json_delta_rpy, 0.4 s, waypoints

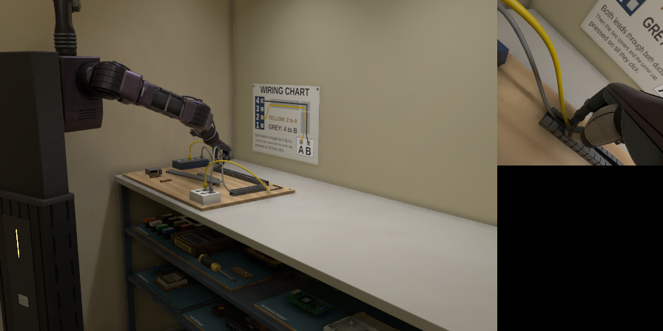R 647 -143 893, 0 1 -100, 93 -36 0, 0, tips 18 32 105, 18 46 105, 6 36 62, -9 34 55, -18 34 49. Base. Camera -950 -1306 1287, 82 53 -20, 54 -84 0

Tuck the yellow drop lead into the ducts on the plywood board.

{"arm": {"position": {"x": 6.9, "y": 16.8, "z": -0.7}, "rotation": {"roll": 0.3, "pitch": -0.4, "yaw": 0.5}, "thumb": {"thumb_x": 0.2, "thumb_y": -0.1, "thumb_z": 0.0}, "index": {"index_x": 0.0, "index_y": -0.8, "index_z": -0.3}, "middle": {"middle_x": 0.0, "middle_y": -0.1, "middle_z": 0.0}, "ring": {"ring_x": 0.0, "ring_y": 0.0, "ring_z": 0.1}, "little": {"little_x": 0.2, "little_y": 0.0, "little_z": 0.0}}, "base": {"forward": 0.0, "left": 0.1, "turn_left": 0.0}}
